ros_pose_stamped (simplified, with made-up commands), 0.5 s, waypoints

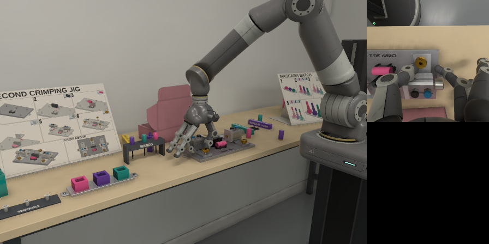R 391 -358 893, -1 0 -100, 100 -6 -1, 38, tips 0 -34 177, 30 118 163, 0 27 178, -30 115 165. Base. Camera 1046 460 1283, -56 -79 -27, -82 58 0
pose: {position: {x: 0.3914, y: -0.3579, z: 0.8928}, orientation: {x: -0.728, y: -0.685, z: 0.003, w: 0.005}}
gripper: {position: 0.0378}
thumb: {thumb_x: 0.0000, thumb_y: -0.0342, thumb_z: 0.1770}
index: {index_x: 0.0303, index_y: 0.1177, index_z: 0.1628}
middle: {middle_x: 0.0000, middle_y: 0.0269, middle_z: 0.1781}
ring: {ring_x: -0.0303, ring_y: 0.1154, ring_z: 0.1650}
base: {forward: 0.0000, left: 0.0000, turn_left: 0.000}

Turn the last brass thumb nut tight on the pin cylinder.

pose: {position: {x: 0.3553, y: -0.3477, z: 0.8932}, orientation: {x: -0.729, y: -0.685, z: 0.001, w: 0.000}}
gripper: {position: 0.0332}
thumb: {thumb_x: 0.0000, thumb_y: -0.0288, thumb_z: 0.1760}
index: {index_x: 0.0303, index_y: 0.1238, index_z: 0.1577}
middle: {middle_x: 0.0000, middle_y: 0.0263, middle_z: 0.1779}
ring: {ring_x: -0.0303, ring_y: 0.1239, ring_z: 0.1579}
base: {forward: 0.0002, left: 0.0000, turn_left: 0.003}
